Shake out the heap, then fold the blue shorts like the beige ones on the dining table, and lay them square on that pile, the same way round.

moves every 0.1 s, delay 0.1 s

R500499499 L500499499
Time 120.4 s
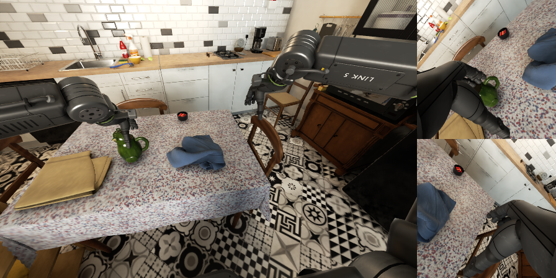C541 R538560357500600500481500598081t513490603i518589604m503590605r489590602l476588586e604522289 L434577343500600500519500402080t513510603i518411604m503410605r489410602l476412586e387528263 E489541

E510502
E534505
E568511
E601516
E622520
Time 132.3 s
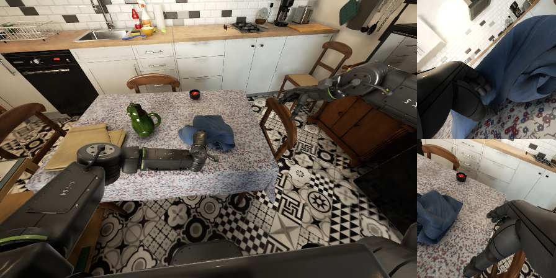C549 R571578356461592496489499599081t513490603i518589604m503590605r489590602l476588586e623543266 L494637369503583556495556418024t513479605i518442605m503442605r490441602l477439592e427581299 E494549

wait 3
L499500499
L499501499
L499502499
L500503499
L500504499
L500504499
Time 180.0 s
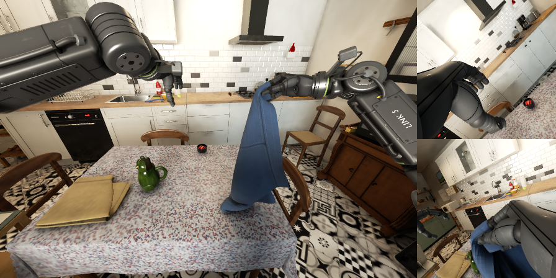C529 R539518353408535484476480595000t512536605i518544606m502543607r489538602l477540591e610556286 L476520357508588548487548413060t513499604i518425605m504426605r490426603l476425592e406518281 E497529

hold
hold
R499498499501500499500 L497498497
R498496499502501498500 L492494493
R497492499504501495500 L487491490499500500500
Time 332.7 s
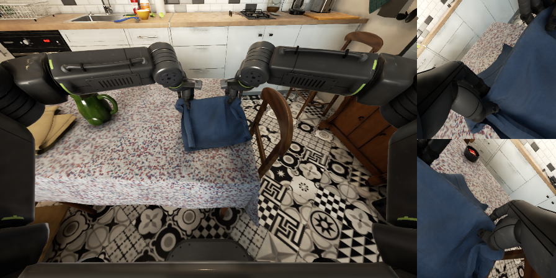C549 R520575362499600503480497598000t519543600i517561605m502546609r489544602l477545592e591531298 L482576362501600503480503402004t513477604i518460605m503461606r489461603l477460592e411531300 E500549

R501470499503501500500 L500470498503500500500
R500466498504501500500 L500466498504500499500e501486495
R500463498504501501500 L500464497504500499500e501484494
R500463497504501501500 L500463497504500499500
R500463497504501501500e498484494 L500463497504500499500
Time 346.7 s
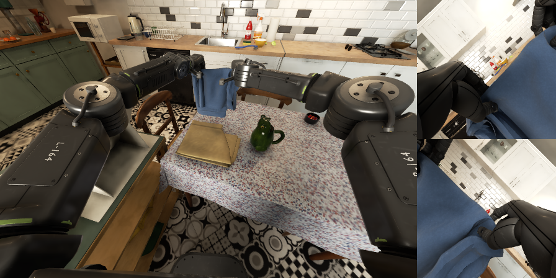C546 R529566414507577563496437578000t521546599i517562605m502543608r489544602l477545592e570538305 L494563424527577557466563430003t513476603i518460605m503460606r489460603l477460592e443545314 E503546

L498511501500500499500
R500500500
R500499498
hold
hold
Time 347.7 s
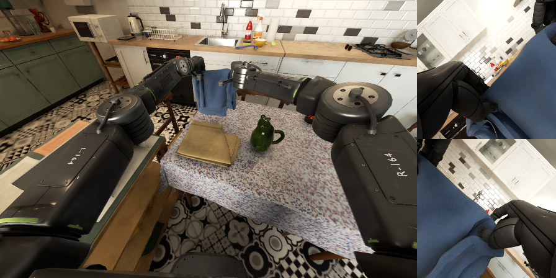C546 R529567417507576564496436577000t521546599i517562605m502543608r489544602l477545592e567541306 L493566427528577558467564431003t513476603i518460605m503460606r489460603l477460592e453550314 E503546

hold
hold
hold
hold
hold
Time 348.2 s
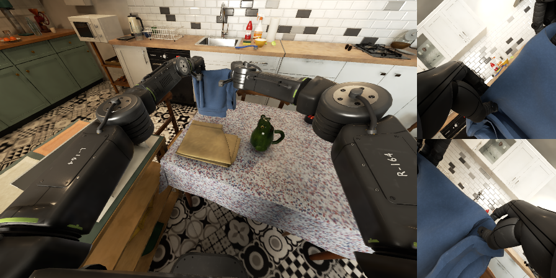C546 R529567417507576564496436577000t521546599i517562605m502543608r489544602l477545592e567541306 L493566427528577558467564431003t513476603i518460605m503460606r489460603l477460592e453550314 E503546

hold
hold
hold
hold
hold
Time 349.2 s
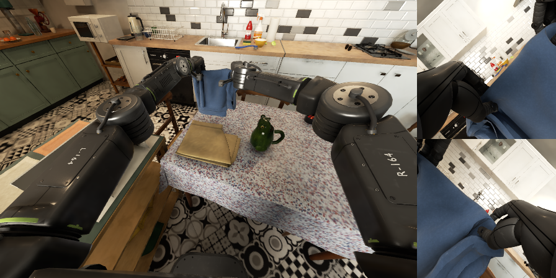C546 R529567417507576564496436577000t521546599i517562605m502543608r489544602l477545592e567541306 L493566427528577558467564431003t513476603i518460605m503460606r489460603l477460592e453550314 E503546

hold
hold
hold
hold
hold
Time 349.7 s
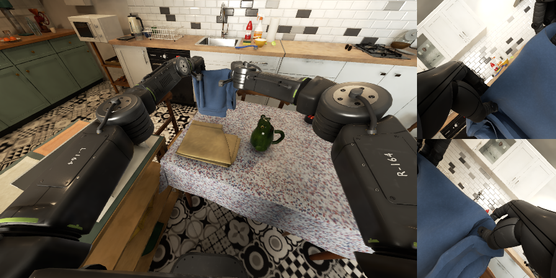C546 R529567417507576564496436577000t521546599i517562605m502543608r489544602l477545592e567541306 L493566427528577558467564431003t513476603i518460605m503460606r489460603l477460592e453550314 E503546

hold
hold
R499503499502500500500 L499503497502500499500
R497508501504500500500 L498508498503500499500
R496515503506500501500 L496516499505500498500
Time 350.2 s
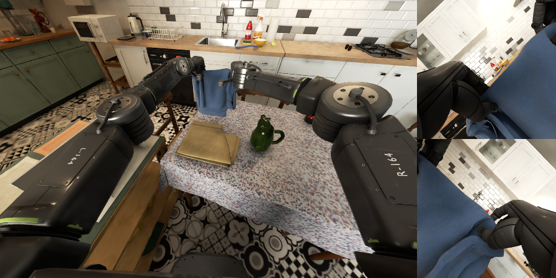C546 R529568417507576564496436576000t521546599i517562605m502543608r489544602l477545592e567541306 L493566427528577558467564431003t513476603i518460605m503460606r489460603l477460592e453551314 E503546

R495520504507500501500 L495522500506500497500e506520499
R495525502507500501500 L494527498507500497500e498525500
R495528499507500501500 L494528496507500497500e490528500
R496529492 L494527490
R496530485 L496526483
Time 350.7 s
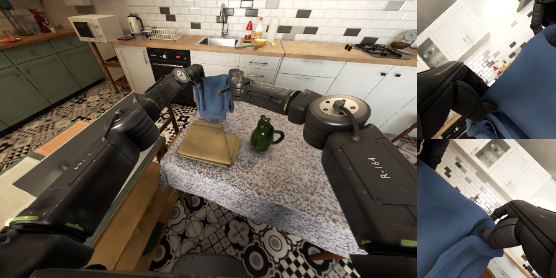C546 R527576419507571570497430571000t521546599i517562605m502543608r489544602l477545592e565549307 L492575429531571563469570436003t513476603i518460605m503460607r489460603l477460592e453558314 E503546

R495526480 L497526476
R495524477e511510498 L495529472
R495522475e510506498 L491530470
R494520474499500500500e510506498 L488529470497500501500
R493518472e510505498 L489524469497500501500
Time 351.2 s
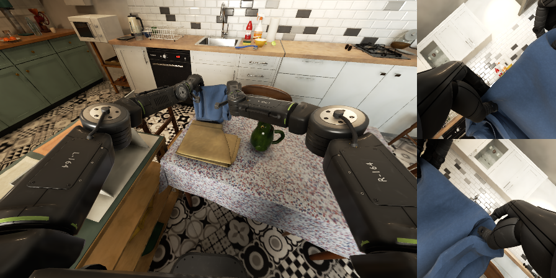C546 R526586413506569572497428569000t522546599i517562605m502543608r489544602l477545592e570553307 L491584423532568566470573439003t513476603i518460605m503460607r489460603l477460592e438555314 E503546

R493517470498500500500 L491520468497500501500
R493516469497500500500 L492517467497500501500
R493515468 L492516467497500502500
R492515468497500500500 L491516467497500502500
R492516469 L492516468
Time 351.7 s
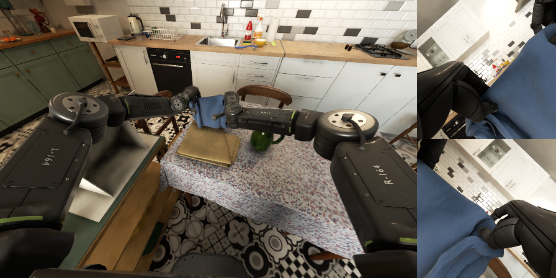C546 R523593402506571570497430571000t522546599i517562605m502543608r489544602l477545592e575555306 L487593411531571563469570436003t513476603i518460605m503460607r489460603l477460592e427548312 E503546

R492517470497500500500e504505499 L492517469498500501500
R493517470e505505498 L492517470498500501500
R493518470e504505498 L493518470498501501500
R493518471498500500500 L493518471498501501500e482505493
R493518472 L494517472e483509494
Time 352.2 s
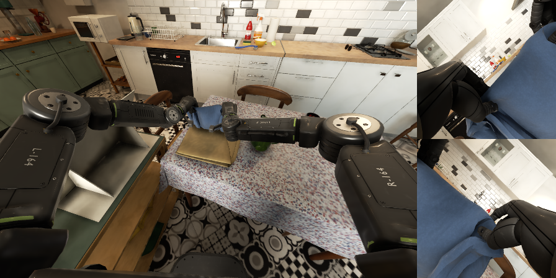C546 R520600391506573568497432573000t522546599i517562605m502543608r489544602l477545592e578557305 L484599400529573562468568434003t513476603i518460605m503460607r489460603l477460592e420545309 E503546

R494518474 L494517474
R495515478499501500500 L494514478499500500500
R496512482 L496512482e490510496
R498507488 L497507487499500500500e493507497
R499504493499500500500 Le495507498
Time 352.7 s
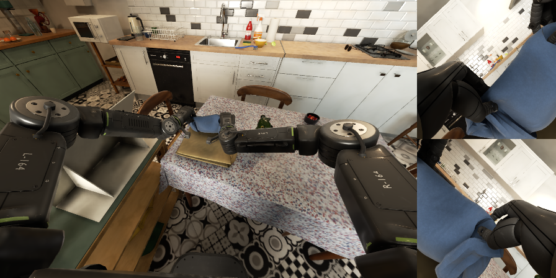C546 R517607381507574567497433574000t522546599i517562605m502543608r489544602l477545592e579561304 L482606390529574560467567433003t513476603i518460605m503460607r489460603l477460592e414548307 E503546

hold
R500499498
hold
hold
hold
hold
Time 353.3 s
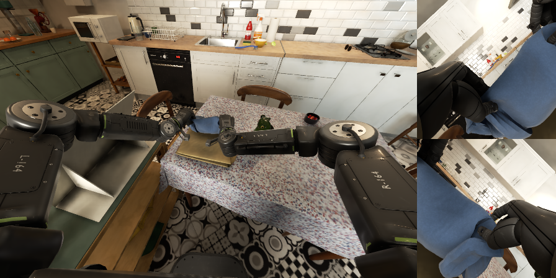C546 R517608380507575566497434575000t522546599i517562605m502543608r489544602l477545592e579561304 L481607389529575560467566433003t513476603i518460605m503460607r489460603l477460592e412549306 E503546

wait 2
R500501497 L499500497
R500503495 L499502495
R499507492501500500500 L498506491
R498509489 L498509489
R498512486 L497512487501500500500e493512497
R497514484 L496513485e491517495
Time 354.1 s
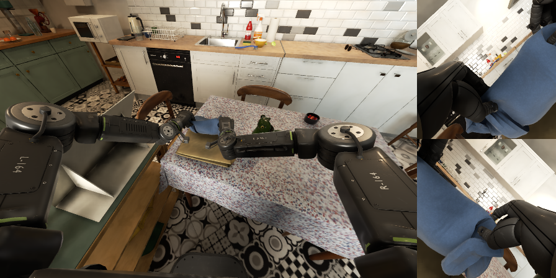C546 R517610378507574567496433574000t522546599i517562605m502543608r489544602l477545592e579562304 L481609387529575560467566433003t513476603i518460605m503460607r489460603l477460592e411550306 E503546

R497515484501501500500 L496514484501500500500e491518495
R497515484 L496514483
R497515483501500500500 L496514483
R496515483501500500500e496509500 L496516482501500500500
R495515483501500500500 L495516483
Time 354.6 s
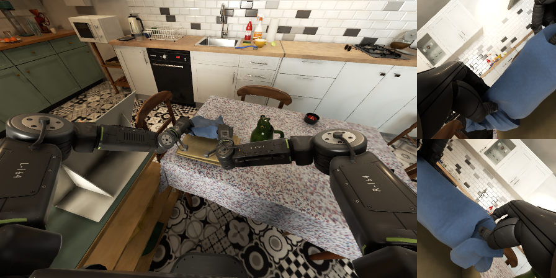C546 R515616372507573567497433574000t522546599i517562605m502543608r489544602l477545592e578567304 L479615381529574561467567434003t513476603i518460605m503460607r489460603l477460592e407556304 E503546

R495514483 L494516483501500499500e491517493
R495514483501500500500e500520495 L494517482e489520491
R498496502500500500500e500500500 L498498500
Re500494501
L499498500500500500500
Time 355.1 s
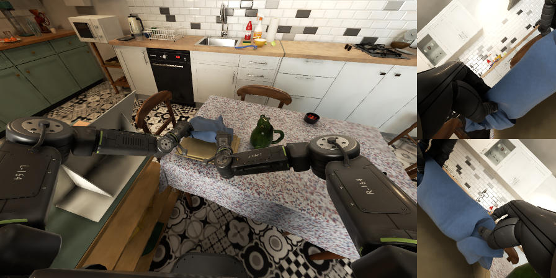C546 R514620368507573568497432573000t522546599i517562605m502543608r489544602l477545592e577571303 L478616379529573562468568435003t513476603i518460605m503460607r489460603l477460592e406558303 E503546

R497497503
hold
L497500500
L493499501
L491495501
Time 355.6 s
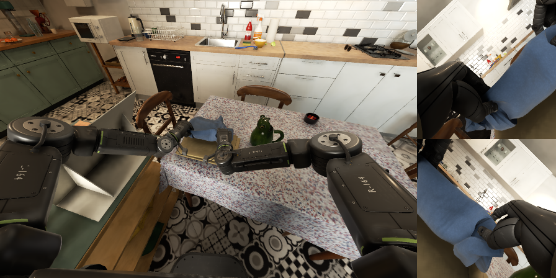C546 R514619370507573568496432573000t522546599i517562605m502543608r489544602l477545592e577569304 L479616380529573562467568435003t513476603i518460605m503460607r489460603l477460592e406558304 E503546

L488498501
hold
L498500499
hold
L501502498
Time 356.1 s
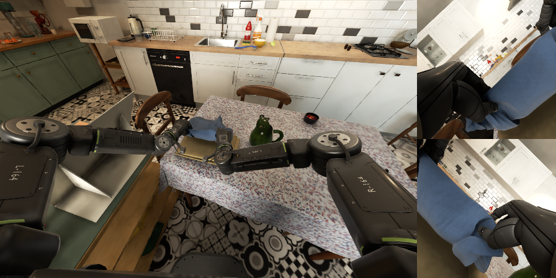C546 R513619370507573568496432573000t522547599i517563605m502543608r489544602l477545592e576569304 L477615380529573562467568435003t513476603i518459605m503460607r489460603l477460592e404557303 E503546

hold
hold
hold
Re499499500 L498503500e501500501
R498501501e498498500 Le502500501
Re497497500 Le503498501
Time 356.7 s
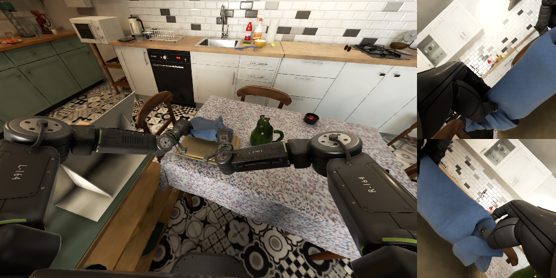C546 R514619370507573568497432573000t522547599i517562605m502543608r489544602l477545592e577569305 L478615380529573562467568435003t513476603i518459605m503460607r489460603l477460592e406557304 E503546

Re497495499 Le503497501
Re496494499 Le504496501
Re495493499 Le505495501
Re494492499 Le506494502
Re493491498 L499501499e507494502
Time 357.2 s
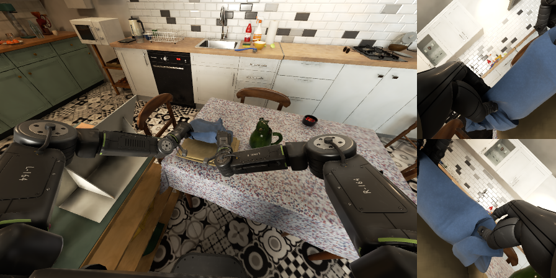C546 R514624370507573568496432573000t522547599i517562605m502543608r489544602l477545592e576571304 L478620380529573561467568434003t513476603i518459605m503460607r489460603l477460592e407560304 E503546

Re492490498 Le508493502
Re491490497 Le509493502
Re491490497 Le510492501
Re490490496 Le511492501
Re489489496 Le512492501
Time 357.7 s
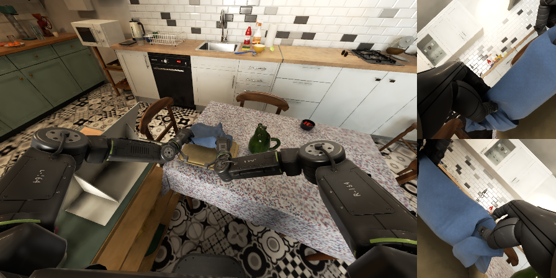C546 R514633370507573568496432573000t522547599i517562605m502543608r489544602l477545592e574577302 L478630380529573561468568434003t513476603i518460605m503460607r489460603l477460592e410567304 E503546

Re488489496 Le513492501
Re488489495 Le513492500
Re487489495 Le514492500
Re487489494 Le514492499
Re486489494 Le515492499
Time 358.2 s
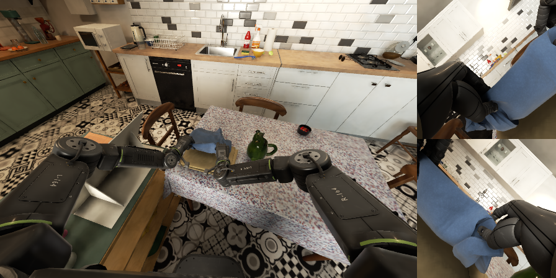C546 R514645370507573568496432573000t522547599i517562605m502543608r489544602l477545592e570584301 L478642380529573561467568434003t513476603i518460605m503460607r489460603l477460592e414575304 E503546

Re486489494 Le516492499
Re486489493 Le516492498
Re485489493 Le517492498
Re485490492 Le517493497
Re486491493 Le516494497
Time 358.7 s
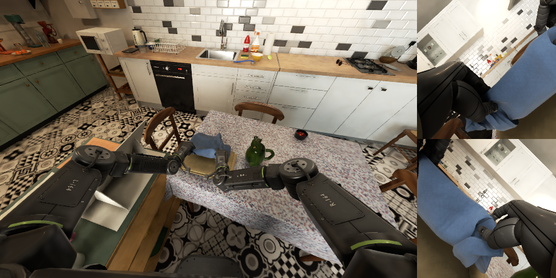C546 R514656370507573568496432573000t522547599i517562605m502543608r489544602l477545592e565591298 L478653380529573561467568434003t513476603i518460605m503460607r489460603l477460592e420583303 E503546

Re487492493 L500498498e514495497
Re489494494 Le512496497
R501498499e490495495 Le511497497
R501498498e492496496 L500498499
Re494497497
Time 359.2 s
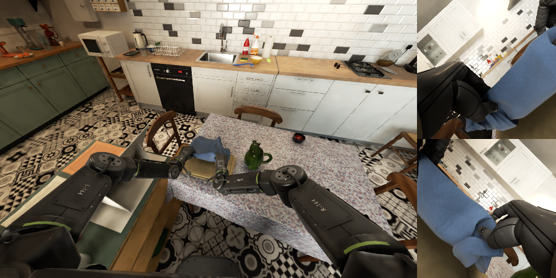C546 R515665370507573568496432573000t522547599i517562605m502543608r489544602l477545592e560596296 L478662379529573561467568434003t513476603i518460605m503460607r489460603l477460592e425589302 E503546

L500498499
hold
hold
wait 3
R500500498 L500500497
R500502496e499506496 L500503495
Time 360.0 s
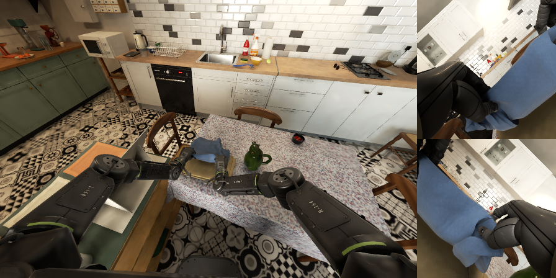C546 R515667369507573568496432573000t522547599i517562605m502543608r489544602l477545592e559597295 L478663379529573561467568434003t513476603i518460605m503460607r489460603l477460592e426590302 E503546

R499505493e499510493 L499506492501500500500e500510494
R498507490e499512491 L499509490e499513492
R498509488501500500500e498513490 L498511488
R497511486e497514489 L498513486501500499500
R497511486e497514489 L498514485
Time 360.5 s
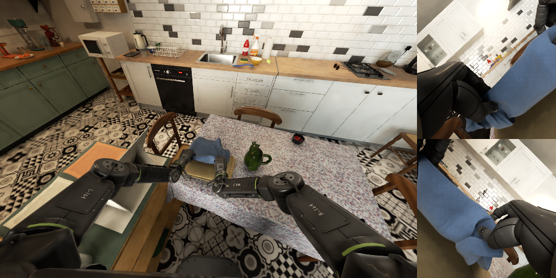C546 R514669367507573568496432573000t522547599i517562605m502543608r489544602l477545592e559600292 L478666377529573562468568435003t513476603i518460605m503460607r489460603l477460592e425593300 E503546

R497511485e497514489 L498513484
R497510484501500501500e497513489 L497513484
R497510484e497513488 L497512484
R497510483e497513489 L496512483501500499500
R497510484501501500500e496513488 L497511483
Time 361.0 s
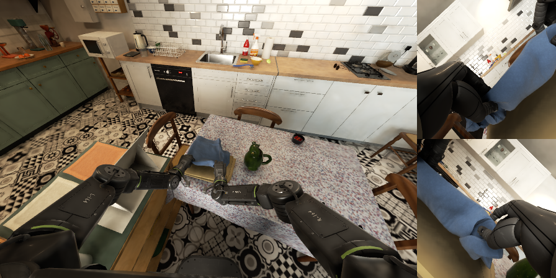C546 R513674362507572569496431573000t522547599i517562605m502543608r489544602l477545592e558606288 L477672372530572562468569435003t513476603i518460605m503460607r489460603l477460592e425597297 E503546

R496510483e496513488 L496511482
R496510484501500500500e495513487 L496510482
R497509484501500500500e496512488 L496510482501500500500
R497508485e497511488 L496508484
R498506487e497510490 L497507486
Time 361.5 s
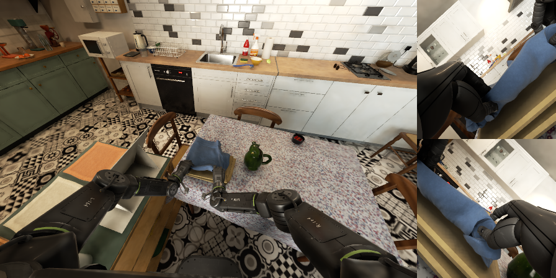C546 R511678356507571570496430572000t522547599i517562605m502543608r489544602l477545592e557610284 L475676366531571563469570436003t513476603i518460605m503460607r489460603l477460592e425600294 E503546

R498505490501500501500e498508491 L497505489
R499503493 L498503492
hold
hold
hold
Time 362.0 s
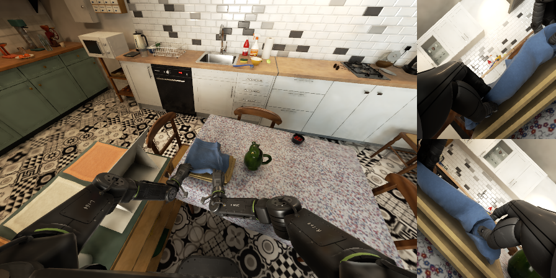C546 R510679353507571571497429571000t522547598i517563605m502544608r489544602l477545592e557613281 L474678362531571564469571436004t513476603i518459605m503459607r489460603l477460592e424601293 E503546

hold
R501500497 L500500498
R502499495e504503496 L501499496
R504499492e508504494 L502499494
R505498490499501500500e511505492 L503499493
R506498490e511505492 L504499493
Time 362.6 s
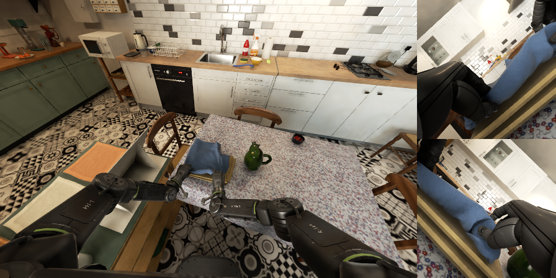C546 R511679352506571571497429571000t522547598i517563605m502544608r489544602l477545592e558614280 L475678361530571564469571436004t513476603i518459605m503459607r489460603l477460592e424601293 E503546

R505498491e509504493 L504499494
R504499494
L502499497
hold
R502499498500500500500
